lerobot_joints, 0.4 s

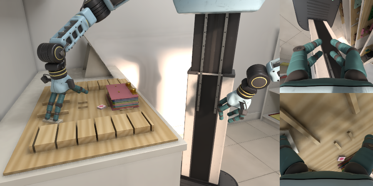R joints 18 64 -43 74 -109 74 1, 355 -491 830, -20 0 -98, -98 -2 20, 112, tips 19 -94 113, 19 93 114, -19 94 113, -19 -94 113. L joints 32 45 -114 110 -140 38 3, 74 86 760, -31 -35 -88, 22 -93 29, 19, tips 19 18 131, 19 -18 131, -19 -18 131, -19 18 131. Torso joints 831. Base. Camera 897 42 1140, -86 -37 -34, -39 92 -2
{"right_j1.pos": 18.0, "right_j2.pos": 64.1, "right_j3.pos": -43.2, "right_j4.pos": 73.8, "right_j5.pos": -109.4, "right_j6.pos": 73.8, "right_j7.pos": 0.9, "right_grip.pos": 100, "right_thumb_x.pos": 18.6, "right_thumb_y.pos": -94.3, "right_thumb_z.pos": 112.8, "right_index_x.pos": 18.6, "right_index_y.pos": 92.9, "right_index_z.pos": 114.0, "right_middle_x.pos": -18.6, "right_middle_y.pos": 94.5, "right_middle_z.pos": 112.9, "right_ring_x.pos": -18.6, "right_ring_y.pos": -94.4, "right_ring_z.pos": 112.7, "left_j1.pos": 31.7, "left_j2.pos": 44.6, "left_j3.pos": -114.0, "left_j4.pos": 110.1, "left_j5.pos": -140.0, "left_j6.pos": 38.0, "left_j7.pos": 2.9, "left_grip.pos": 17, "left_thumb_x.pos": 18.6, "left_thumb_y.pos": 17.6, "left_thumb_z.pos": 130.7, "left_index_x.pos": 18.6, "left_index_y.pos": -18.1, "left_index_z.pos": 130.8, "left_middle_x.pos": -18.6, "left_middle_y.pos": -18.1, "left_middle_z.pos": 130.9, "left_ring_x.pos": -18.6, "left_ring_y.pos": 18.1, "left_ring_z.pos": 131.1, "t1.pos": 831.2, "forward.pos": 0.0, "left.pos": 0.0, "turn_left.pos": 0.0}

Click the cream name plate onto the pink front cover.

{"right_j1.pos": 24.7, "right_j2.pos": 58.1, "right_j3.pos": -44.2, "right_j4.pos": 64.1, "right_j5.pos": -112.0, "right_j6.pos": 76.8, "right_j7.pos": -3.6, "right_grip.pos": 100, "right_thumb_x.pos": 18.6, "right_thumb_y.pos": -94.9, "right_thumb_z.pos": 112.2, "right_index_x.pos": 18.6, "right_index_y.pos": 94.4, "right_index_z.pos": 112.5, "right_middle_x.pos": -18.6, "right_middle_y.pos": 94.3, "right_middle_z.pos": 113.1, "right_ring_x.pos": -18.6, "right_ring_y.pos": -97.6, "right_ring_z.pos": 109.2, "left_j1.pos": 31.8, "left_j2.pos": 44.6, "left_j3.pos": -114.0, "left_j4.pos": 110.1, "left_j5.pos": -139.8, "left_j6.pos": 38.1, "left_j7.pos": 2.8, "left_grip.pos": 18, "left_thumb_x.pos": 18.6, "left_thumb_y.pos": 17.8, "left_thumb_z.pos": 130.5, "left_index_x.pos": 18.6, "left_index_y.pos": -18.4, "left_index_z.pos": 130.4, "left_middle_x.pos": -18.6, "left_middle_y.pos": -18.4, "left_middle_z.pos": 130.4, "left_ring_x.pos": -18.6, "left_ring_y.pos": 18.1, "left_ring_z.pos": 130.4, "t1.pos": 831.0, "forward.pos": 0.0, "left.pos": 0.0, "turn_left.pos": 0.0}
